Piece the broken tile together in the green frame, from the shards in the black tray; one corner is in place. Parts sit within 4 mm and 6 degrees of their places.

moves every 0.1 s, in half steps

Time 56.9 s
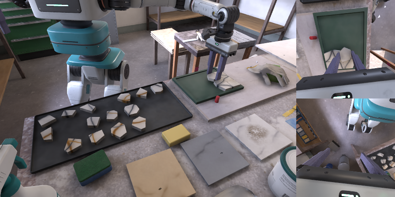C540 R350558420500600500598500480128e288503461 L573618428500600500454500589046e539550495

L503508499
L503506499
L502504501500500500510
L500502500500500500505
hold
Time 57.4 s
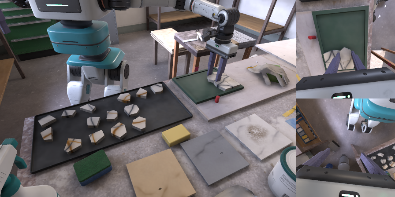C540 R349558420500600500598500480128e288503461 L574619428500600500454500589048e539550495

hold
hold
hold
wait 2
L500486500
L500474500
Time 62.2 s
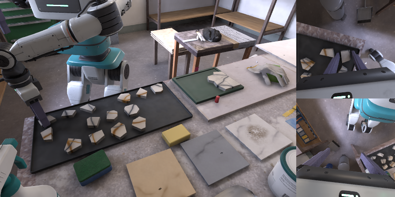C540 R350558420500600500598500480128e288503461 L398624366500600500427500569051e468539387

L500506500
L500502500
hold
L500500500499500502484
hold
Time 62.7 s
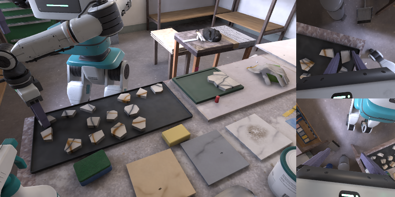C540 R350558420500600500598500480128e288503461 L398625366499600500428500569051e468539387

hold
hold
hold
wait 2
L500500500501500498495
hold
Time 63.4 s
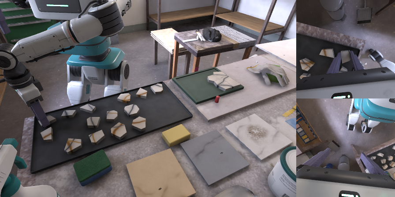C540 R350558420500600500598500480128e288503461 L398625366500600500427500569038e468539387

hold
L500478500
L502458501
L508448503
L523450505500502500500
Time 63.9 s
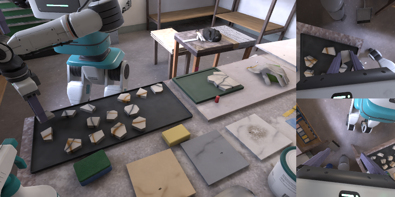C540 R350558420500600500598500480128e288503461 L398619366500600500428500569038e469536387

L553460511500504500500
L585476520500504500500
L609488527500506500500
L622496530501508498500
L629500530501508498500e619496545
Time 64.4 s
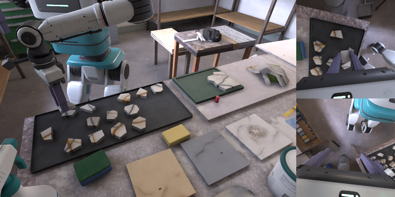C540 R350558420500600500598500480128e288503461 L423611371499600499431501573038e494532392

L630502531503508499500e614496556
L630502531503508499500
L630502531501508498500
L630500531501508498500
L630500531501508498500
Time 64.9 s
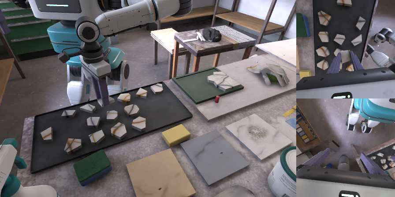C540 R350558420500600500598500480128e288503461 L458612379499600499437500578038e526533413

L630500531502506497500
L630502531502506497500
L632502529501508498500
L630500531501508498500
L630500531501508498500
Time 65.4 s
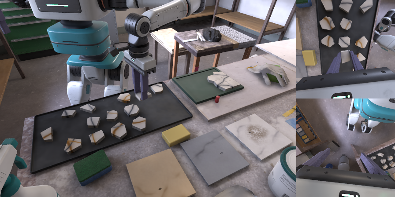C540 R350558420500600500598500480128e288503461 L494612388499600500443500582038e543540445

L630500531499508497500e516526606
L630500531499508497500e508530596
L629500530501508498500
L629500530501506498500
L629502530501506498500
